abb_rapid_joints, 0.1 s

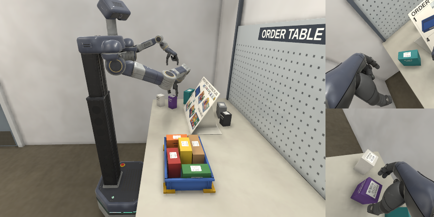R joints -17 70 -70 46 97 -76 -71, 415 205 966, 0 0 -100, -59 81 0, 79, tips 15 0 125, 24 93 125, 7 94 125, -10 40 66, -22 39 59. L joints 95 91 -68 104 92 -75 7, 422 417 1171, 0 0 -100, -100 5 0, 51, tips 15 -1 124, 15 -92 126, 6 -44 74, -10 -40 66, -21 -40 59. Torso joints 654. Base. Camera 336 -1151 1421, -1 92 -40, 100 0 -2
T_ROB_R: MoveAbsJ [-16.7,70.4,-70.4,46.0,97.3,-75.9,-71.3], vmax, fine, tool0;
T_ROB_R: g_MoveTo 78.5;
T_ROB_R: Set_thumb [14.9,0.1,124.6];
T_ROB_R: Set_index [23.5,93.3,125.4];
T_ROB_R: Set_middle [6.8,93.9,125.2];
T_ROB_R: Set_ring [-9.8,40.2,65.8];
T_ROB_R: Set_little [-21.6,39.5,59.4];
T_ROB_L: MoveAbsJ [95.2,91.1,-67.5,104.4,91.9,-74.6,7.4], vmax, fine, tool0;
T_ROB_L: g_MoveTo 51.3;
T_ROB_L: Set_thumb [14.6,-1.3,124.4];
T_ROB_L: Set_index [14.8,-91.5,125.6];
T_ROB_L: Set_middle [6.3,-43.7,74.2];
T_ROB_L: Set_ring [-9.8,-40.4,65.8];
T_ROB_L: Set_little [-21.0,-39.6,59.2];
Set_torso [653.9];
Set_base [0.0,0.0,0.0];

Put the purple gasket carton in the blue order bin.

T_ROB_R: MoveAbsJ [-16.5,70.3,-70.4,46.4,97.2,-75.8,-71.2], vmax, fine, tool0;
T_ROB_R: g_MoveTo 78.9;
T_ROB_R: Set_thumb [15.1,-0.5,124.5];
T_ROB_R: Set_index [23.5,93.5,125.3];
T_ROB_R: Set_middle [6.8,94.1,124.9];
T_ROB_R: Set_ring [-9.8,40.1,65.8];
T_ROB_R: Set_little [-21.2,39.5,58.7];
T_ROB_L: g_MoveTo 51.0;
T_ROB_L: Set_thumb [14.7,-1.3,124.4];
T_ROB_L: Set_index [14.8,-91.4,125.6];
T_ROB_L: Set_middle [6.3,-43.7,74.3];
T_ROB_L: Set_ring [-9.8,-40.3,64.9];
T_ROB_L: Set_little [-21.4,-39.5,58.8];
Set_base [0.2,0.0,0.0];
